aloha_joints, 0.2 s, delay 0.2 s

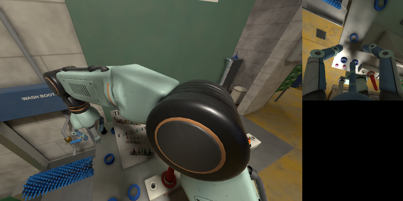R joints -40 16 73 -8 82 136, 412 308 205, 0 -1 -100, -11 -99 1, 57, tips 0 -36 147, 31 18 147, -32 18 147. Torso joints 127. Base. Camera 71 179 574, 77 -29 -56, -36 -93 0
[-0.691, 0.282, 1.282, -0.140, 1.423, 2.382, 0.40, 0.000, -0.036, 0.147, 0.031, 0.018, 0.147, -0.032, 0.018, 0.147, 0.127, 0.000, 0.000, 0.000]

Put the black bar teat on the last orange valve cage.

[-0.582, 0.536, 0.920, -0.123, 1.511, 2.291, 0.40, 0.000, -0.036, 0.146, 0.031, 0.018, 0.147, -0.032, 0.018, 0.147, 0.127, 0.000, 0.000, 0.000]
